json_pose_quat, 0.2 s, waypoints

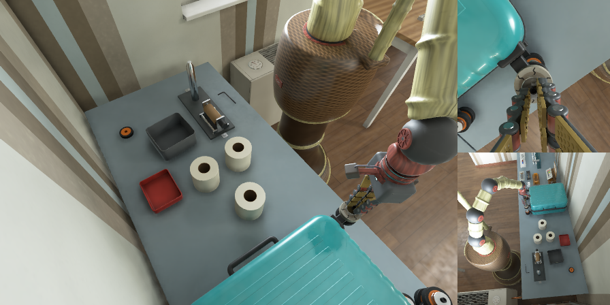R 272 602 218, 0 -1 -100, -36 -93 1, 8. Base. Camera 652 736 828, -17 -54 -83, -95 32 -2
{"arm": {"position": [0.272, 0.602, 0.218], "rotation": [0.003, 0.983, -0.183, -0.001], "gripper": 0.008}, "base": [0.000, 0.000, 0.000]}

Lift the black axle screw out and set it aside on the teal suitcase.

{"arm": {"position": [0.274, 0.595, 0.222], "rotation": [0.003, 0.936, 0.352, 0.000], "gripper": 0.000}}
